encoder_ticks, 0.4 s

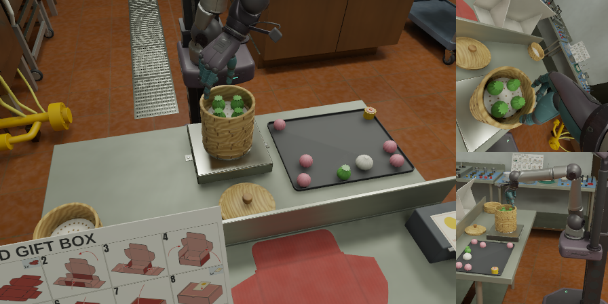R joints -60 15 -62 92 -23 67 60, 505 -40 226, -12 -8 -99, 57 -82 0, 52, tips 15 3 125, 17 91 127, 5 48 99, -11 39 84, -20 36 69. Torso joints 535. Base. Camera 1258 -171 775, -68 14 -72, 21 98 0
1364,2223,1342,3093,1791,2806,2730,52,15,3,125,17,91,127,5,48,99,-11,39,84,-20,36,69,535,0,0,2048

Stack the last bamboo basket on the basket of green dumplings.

1364,2223,1342,3093,1790,2806,2730,96,15,-12,123,21,106,125,4,105,125,-12,102,122,-28,99,105,535,0,0,2048
